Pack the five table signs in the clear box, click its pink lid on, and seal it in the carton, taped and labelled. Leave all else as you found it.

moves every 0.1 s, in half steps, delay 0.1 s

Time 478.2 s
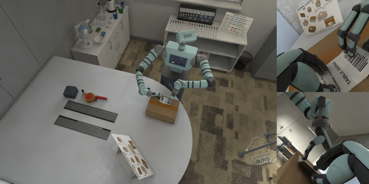C555 R552890504570567474563426477017t513523604i518553605m503553605e497878591 L570892498477597501533507594032t514483605i518438606m504438605e662840515

R465494513t499498501 Lt501503500
R460490516
R448486521 Lt496502500
R435486527t499500500 Lt494502500
R423492531t500503500 Lt493501500
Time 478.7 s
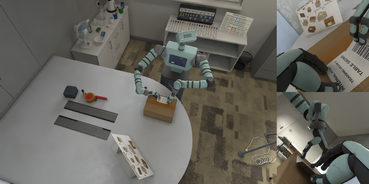C555 R540889508570567474563425477020t513521605i517554605m503553605e492876595 L569892498476597501532507594033t520484605i518438606m504438605e662840515

R416498534502498500500 Lt492501500
R420504533t500503500 Lt491501499
R429514528 Lt491501499
R456536518500500502500 Lt491501499
R485554508
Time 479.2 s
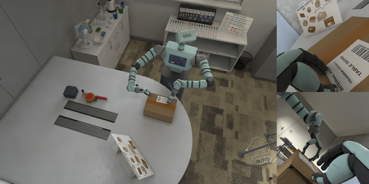C555 R520890516570566475562425477016t513524605i517554605m503553605e488873600 L569892499476597501532507594033t514484604i518438606m504438605e662840515

R506546499
R519530493 Lt495501500
R533528489
R542526484i501497500m500495501 L501502496t499502501
R536526485i501495500m500493501 L490504499t502502501
